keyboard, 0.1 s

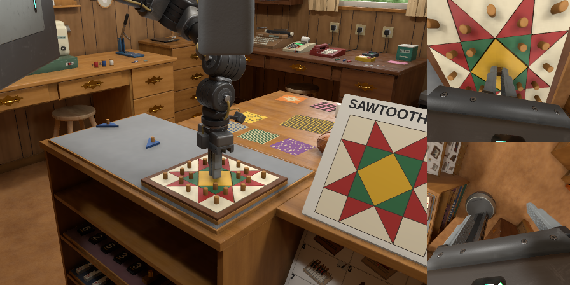R 3 16 222, 0 100 0, 3 0 -100, 110. L 4 468 962, 0 100 0, 46 0 -89, 10. Base. Camera 1318, 0 37 93, 100 0 0

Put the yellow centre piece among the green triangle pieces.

L> z13
